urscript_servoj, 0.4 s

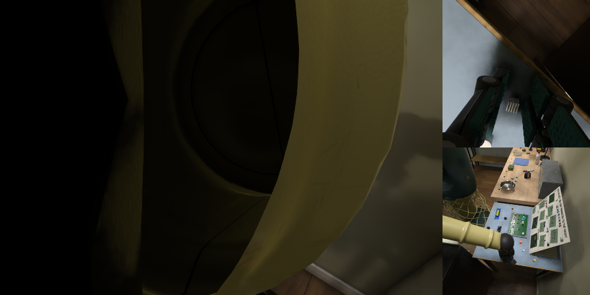R joints 123 41 30 89 -60 -57 -108, 813 -398 21, 1 0 -100, -72 -70 0, 26. Torso joints 555. Base. Camera 474 -584 494, 50 52 -70, 77 -63 9
servoj([2.1477, 0.7194, 0.5257, 1.5569, -1.0558, -0.9957, -1.8854])
rq_move(195)
set_torso([0.555])
set_base([0.000, 0.000, 0.0000])

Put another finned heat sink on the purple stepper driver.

rq_move(254)
set_base([0.000, 0.000, 0.0002])
